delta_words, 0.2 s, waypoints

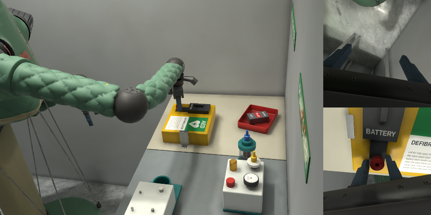R -22 883 1444, 0 100 0, 7 0 -100, 38. L -479 966 1548, 13 99 -7, 6 6 100, 110. Camera 1774, -6 52 85, 99 12 0

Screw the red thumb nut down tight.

R up 1 ccw 29 L right 0 tipaway 0
